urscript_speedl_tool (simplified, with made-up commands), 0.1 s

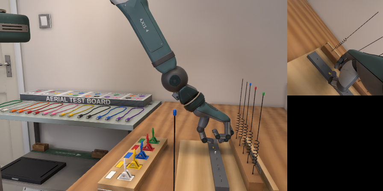R 213 306 793, 6 100 -4, 100 -6 -4, 4, tips 18 33 106, 18 61 107, 6 43 74. Base. Camera 342, 0 19 98, 100 1 0

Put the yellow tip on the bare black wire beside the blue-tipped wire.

speedl(in_tool([0.004, -0.009, 0.026, 0.00, 0.00, 0.00]), a=5)
rq_move(244)
set_thumb([0.000, 0.000, 0.000])
set_index([0.000, 0.000, 0.000])
set_middle([0.000, 0.000, 0.000])
set_base([0.000, 0.000, 0.00])
